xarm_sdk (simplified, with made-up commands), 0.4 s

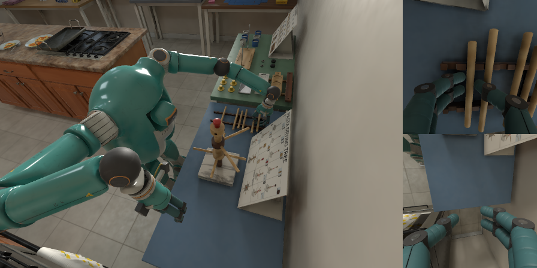R 368 -401 380, 18 1 -98, 98 0 18, 34, tips 0 -26 146, 12 25 146, -12 25 147. L 555 315 26, -17 -1 -99, -98 -2 17, 13, tips 0 15 145, 12 -15 147, -12 -15 147. Base. Camera 549 -512 902, -27 58 -77, 95 31 -10
right.set_servo_cartesian([367.6, -400.6, 379.5, 169.5, -0.4, 89.9])
right.set_gripper_position(227)
right.move_thumb(0.0, -26.1, 145.7)
right.move_index(11.5, 24.6, 146.3)
right.move_middle(-11.5, 24.9, 146.8)
left.set_servo_cartesian([554.9, 314.8, 25.5, 170.1, -0.3, -89.0])
left.set_gripper_position(90)
left.move_thumb(0.0, 15.2, 145.3)
left.move_index(11.5, -15.1, 147.0)
left.move_middle(-11.5, -15.3, 147.1)
base.move(0.0, 0.0, 0.0)

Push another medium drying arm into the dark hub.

right.set_gripper_position(224)
right.move_thumb(0.0, -26.0, 145.8)
right.move_index(11.5, 24.3, 146.2)
right.move_middle(-11.5, 24.3, 146.8)
left.set_servo_cartesian([555.0, 314.7, 24.7, 170.1, -0.3, -89.0])
left.set_gripper_position(86)
left.move_thumb(0.0, 14.7, 145.7)
left.move_index(11.5, -12.4, 147.1)
left.move_middle(-11.5, -12.7, 147.1)
